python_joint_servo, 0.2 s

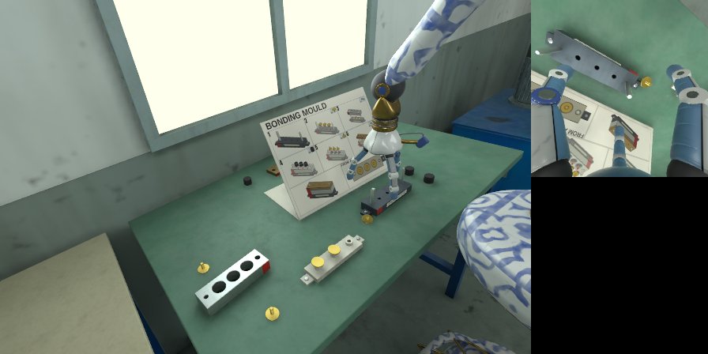R joints -1 27 12 120 -10 35 -75, 442 77 922, -1 0 -100, -9 100 0, 141, tips 0 -78 147, 68 40 147, -68 39 147. Torso joints 577. Base. Camera 3 649 1375, 76 -39 -52, -51 -85 -12
arm.servo_j([-0.015, 0.470, 0.216, 2.093, -0.172, 0.603, -1.312])
arm.gripper.move(0.141)
arm.move_thumb(0.000, -0.078, 0.147)
arm.move_index(0.068, 0.040, 0.147)
arm.move_middle(-0.068, 0.039, 0.147)
torso.move(0.577)
base.move(0.000, 0.000, 0.000)

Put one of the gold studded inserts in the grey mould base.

arm.servo_j([-0.026, 0.463, 0.213, 2.103, -0.168, 0.592, -1.289])
arm.gripper.move(0.120)
arm.move_thumb(0.000, -0.068, 0.147)
arm.move_index(0.058, 0.034, 0.147)
arm.move_middle(-0.058, 0.034, 0.147)
